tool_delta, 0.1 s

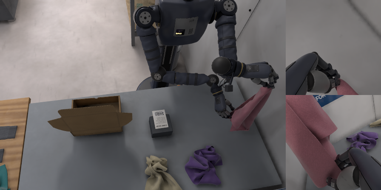R 539 1052 482, 80 47 -37, -42 0 -91, 10, tips 15 34 124, 21 60 125, 4 58 126, -13 59 122, -28 61 109. L 539 699 451, 75 64 -16, -63 77 14, 0, tips 16 -40 125, 23 -52 126, 4 -49 125, -12 -47 122, -27 -49 109. Base. Camera 1196, 2 87 49, 100 -3 0

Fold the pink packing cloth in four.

R500500500500500500492t500504500i500495500m500494500r500495500l500495500 L500500500t504464481i496522490m501508496r500499500l500500500 B500500500
